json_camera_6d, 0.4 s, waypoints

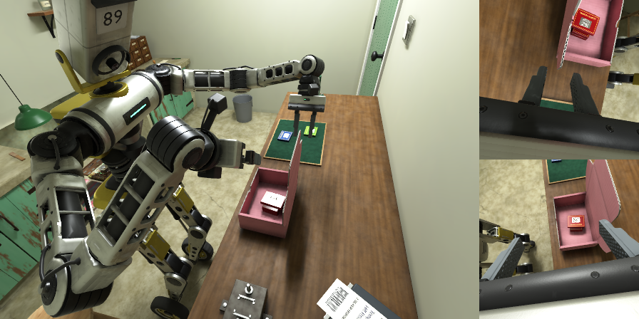R -20 -3 528, 32 8 94, 94 7 -33, 110. L 207 -85 792, -8 98 19, -94 -14 32, 36. Camera 639, -9 -77 -63
{"right": {"position": [-0.020, -0.003, 0.528], "rotation": [0.094, -0.994, 0.057, 0.942, 0.071, -0.327], "gripper": 0.110}, "left": {"position": [0.207, -0.085, 0.792], "rotation": [-0.336, 0.152, -0.930, -0.938, -0.141, 0.316], "gripper": 0.036}}

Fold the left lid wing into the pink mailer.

{"right": {"position": [0.006, 0.024, 0.548], "rotation": [0.164, -0.952, 0.260, 0.954, 0.086, -0.286], "gripper": 0.110}, "left": {"position": [0.207, -0.085, 0.792], "rotation": [-0.336, 0.151, -0.930, -0.938, -0.141, 0.316], "gripper": 0.036}}
